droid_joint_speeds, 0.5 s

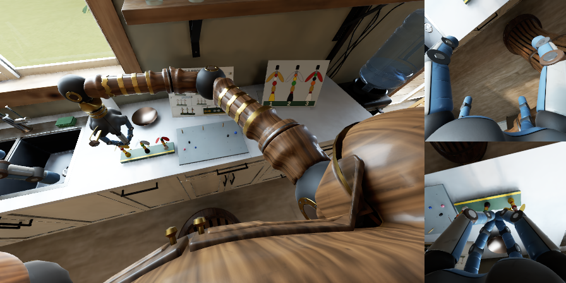R joints -6 83 -84 82 83 -95 58, 576 260 188, -1 -1 -100, 87 50 -2, 5, tips 0 -14 178, 12 0 178, 0 11 178, -13 0 178. L joints 100 102 -38 144 -39 107 -23, 265 361 484, 0 0 -100, 15 -99 0, 195, tips 0 110 179, 110 0 179, 0 -110 179, -110 0 179. Torso joints 428. Base. Camera 102 -16 749, 52 -17 -84, -30 -95 0

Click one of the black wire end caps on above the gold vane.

[-0.28, 0.04, 0.01, -0.48, 0.00, 0.05, -0.20, 1.00, 0.000, 0.000, 0.000, 0.000, 0.000, 0.000, 0.000, 0.000, 0.000, 0.000, 0.000, 0.000, 0.00, 0.01, 0.00, 0.00, 0.00, 0.00, 0.00, 0.00, 0.000, 0.000, 0.000, 0.000, 0.000, 0.000, 0.000, 0.000, 0.000, 0.000, 0.000, 0.000, -0.001, 0.000, 0.000, 0.000]
